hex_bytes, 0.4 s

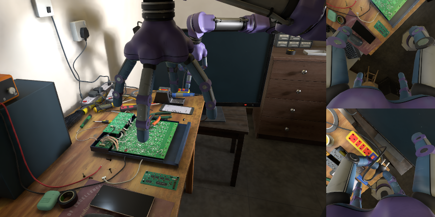R 131 372 1093, -7 94 33, 98 12 -14, 24, tips 0 -22 162, 116 0 177, 0 22 163, -115 0 177. L -10 221 419, 0 100 0, 30 0 95, 195, tips 0 110 179, 110 0 179, 0 -110 179, -110 0 179. Camera 506, -1 48 88, 100 3 0

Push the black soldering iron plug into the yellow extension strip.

8AC7F37A0871A75828F45800800800800800800800800800800800800800800800800800800000800800800800800800800800800800800800
